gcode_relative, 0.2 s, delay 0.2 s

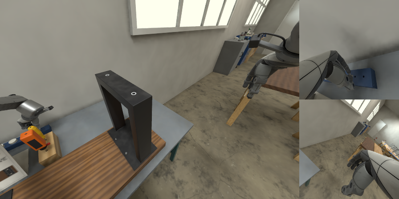R 444 -382 1094, 0 0 -100, 78 -62 0, 62, tips 12 12 134, 25 90 135, 6 90 135, -11 91 131. L 581 758 715, -18 12 -98, -29 -95 -7, 0, tips 18 -38 122, 19 -61 124, 7 -47 73, -11 -45 65. Base. Head -2 37. Camera 141 -2 1290, 79 -3 -61, -4 -100 0

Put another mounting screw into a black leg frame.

T2 G91 G1 X0.7 Y0.3 Z1.3
